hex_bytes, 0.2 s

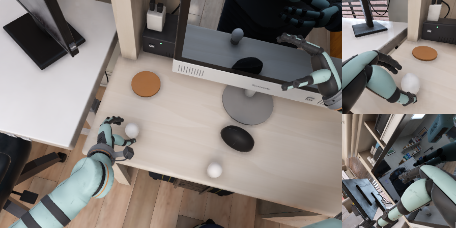R 245 399 285, -100 -5 2, 3 -24 97, 81, tips 13 -10 103, 18 89 104, 3 90 105. L -86 682 237, 54 75 37, 57 -1 -82, 56, tips 13 -4 105, 18 -73 105, 3 -73 105. Camera 743, 5 92 39, 100 -6 0

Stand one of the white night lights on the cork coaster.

8008007FF8008008000008008008008008008008008008007E97FA8D38008008006118007E08007FF816800800800800
